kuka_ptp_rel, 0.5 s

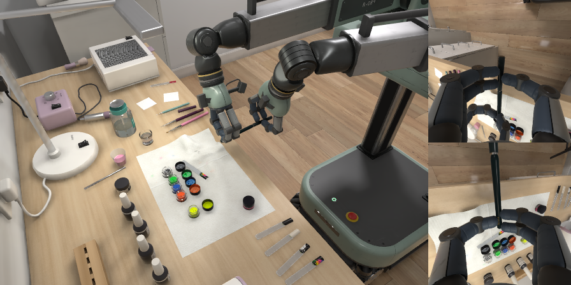R joints 1 90 219 24 -90 -91, 689 -86 61, 0 41 -91, 0 91 41, 3, tips 0 -11 130, 12 9 130, -12 9 131. L joints -17 91 132 23 -84 -73, 579 -92 69, 0 -41 -91, -2 91 -41, 3, tips 0 12 130, 12 -8 131, -12 -8 132. Torso joints 535. Camera 969 418 602, -31 -65 -69, -88 48 -6

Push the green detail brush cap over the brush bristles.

R: GRIP(0.5)
R: SET_thumb({thumb_x 0.0, thumb_y 3.0, thumb_z -2.4})
R: SET_index({index_x 0.0, index_y -2.4, index_z -1.2})
R: SET_middle({middle_x 0.0, middle_y -3.0, middle_z -1.3})
L: PTP_REL {A1 0.25, A2 0.00, A3 8.4, A4 0.03, A5 -0.09, A6 -0.24}
L: GRIP(0.0)
